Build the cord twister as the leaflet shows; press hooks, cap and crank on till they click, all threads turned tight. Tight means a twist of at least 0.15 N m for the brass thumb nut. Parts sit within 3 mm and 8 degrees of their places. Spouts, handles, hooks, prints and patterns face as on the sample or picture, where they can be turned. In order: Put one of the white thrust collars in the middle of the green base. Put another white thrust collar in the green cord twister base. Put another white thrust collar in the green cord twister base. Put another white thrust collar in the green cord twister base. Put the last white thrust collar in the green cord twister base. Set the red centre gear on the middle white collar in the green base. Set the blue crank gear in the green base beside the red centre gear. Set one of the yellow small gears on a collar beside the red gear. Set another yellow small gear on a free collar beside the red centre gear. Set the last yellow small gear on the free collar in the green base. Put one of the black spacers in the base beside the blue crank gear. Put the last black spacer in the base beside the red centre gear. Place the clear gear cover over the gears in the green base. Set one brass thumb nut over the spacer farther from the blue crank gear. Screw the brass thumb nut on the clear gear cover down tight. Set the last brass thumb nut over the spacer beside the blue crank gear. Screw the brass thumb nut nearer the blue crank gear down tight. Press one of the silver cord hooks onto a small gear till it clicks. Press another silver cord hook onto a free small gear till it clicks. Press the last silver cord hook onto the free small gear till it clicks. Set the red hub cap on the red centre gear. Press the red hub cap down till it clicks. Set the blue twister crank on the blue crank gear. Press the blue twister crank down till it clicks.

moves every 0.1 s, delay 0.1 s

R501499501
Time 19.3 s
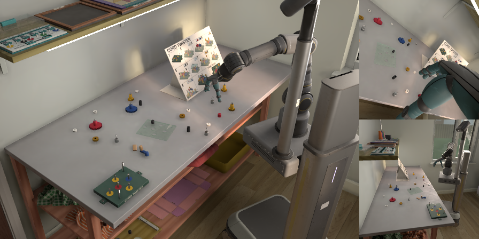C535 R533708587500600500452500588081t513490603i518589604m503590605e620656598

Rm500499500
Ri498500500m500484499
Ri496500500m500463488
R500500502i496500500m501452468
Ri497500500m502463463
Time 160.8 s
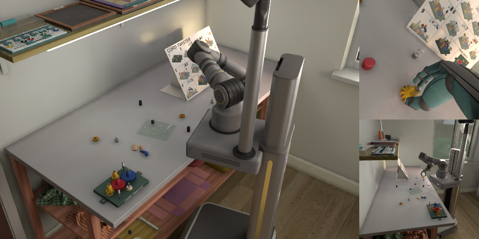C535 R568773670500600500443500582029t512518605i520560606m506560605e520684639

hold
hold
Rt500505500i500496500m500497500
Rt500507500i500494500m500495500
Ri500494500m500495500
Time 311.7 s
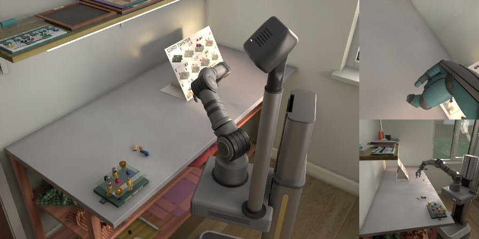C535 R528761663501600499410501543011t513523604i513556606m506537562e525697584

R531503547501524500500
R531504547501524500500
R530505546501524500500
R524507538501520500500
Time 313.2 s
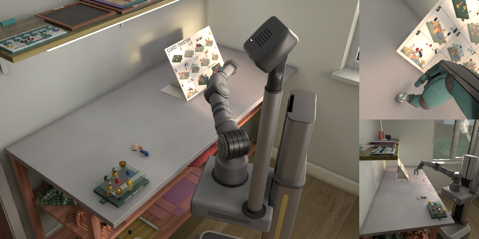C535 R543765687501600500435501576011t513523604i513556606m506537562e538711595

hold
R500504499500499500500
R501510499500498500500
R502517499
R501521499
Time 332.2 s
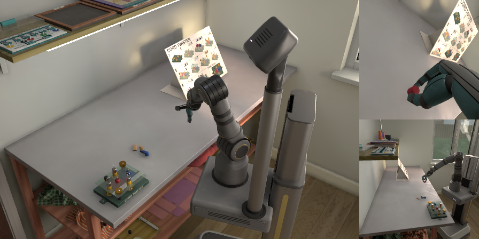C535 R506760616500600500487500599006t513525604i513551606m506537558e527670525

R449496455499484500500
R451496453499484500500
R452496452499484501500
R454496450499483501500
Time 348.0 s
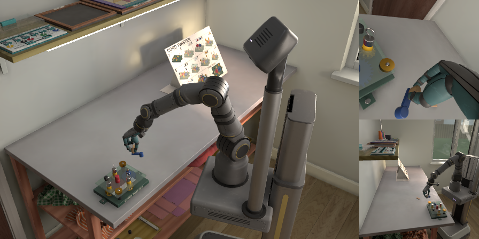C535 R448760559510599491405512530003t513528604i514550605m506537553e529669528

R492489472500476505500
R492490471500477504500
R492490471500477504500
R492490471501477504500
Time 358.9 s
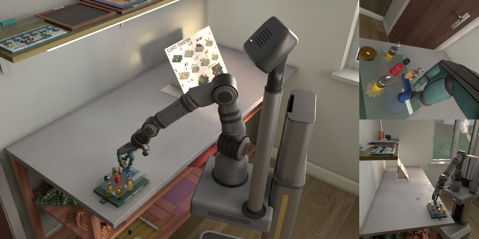C535 R445758534499600499401499511016t512520605i513560606m505536561e536667527

Rt500491499
Ri500503500
Ri500499500
Ri500499500
hold
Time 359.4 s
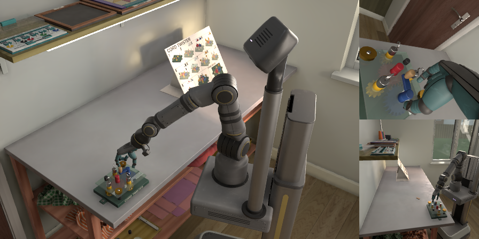C535 R445758534499600499401499511029t512511604i513567606m505536562e536667527

R500495501
R500487501
R503477500500499500500
R508471499500496499500e524495537
R513469500500494499500e529497550
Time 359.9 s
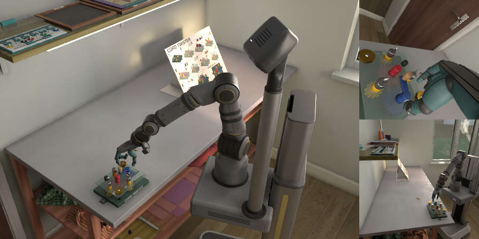C535 R446753534499600500400499510029t512511604i513567606m505536562e540665532

R519466501500492499500
R528462501501488500500
R533462500501486500500
R531468500501486500500
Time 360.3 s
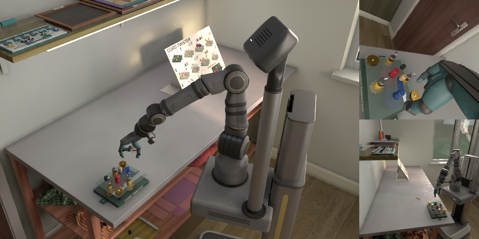C535 R453742533500600499400500499029t512511604i513567606m505536562e553667551

R523479500501489499500
R513490499
hold
R501500500
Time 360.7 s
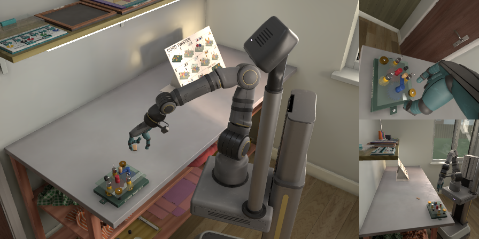C535 R460735533500600501401500488029t512511604i513567606m505536562e560671558

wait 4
R499500500
hold
hold
R500500500
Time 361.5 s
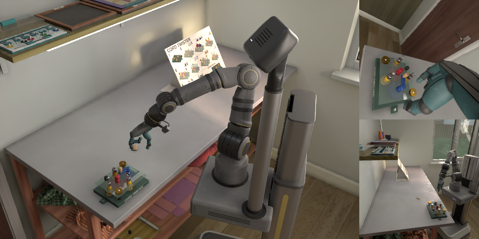C535 R460735533500600501401500488029t512511604i513567606m505536562e560670558

hold
hold
hold
hold
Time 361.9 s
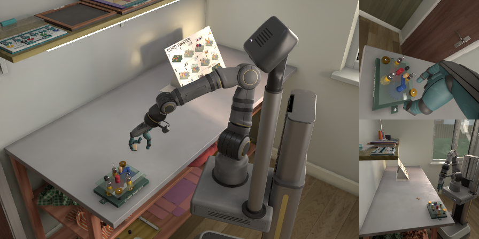C535 R460735533500600501401500488029t512511604i513567606m505536562e560670558

hold
hold
hold
hold
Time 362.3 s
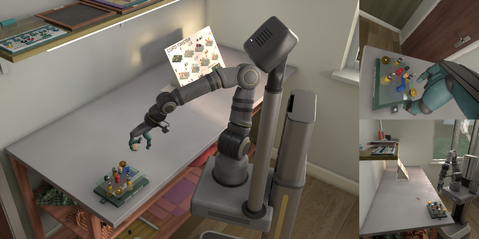C535 R460735533500600501401500488029t512511604i513567606m505536562e560670558

done
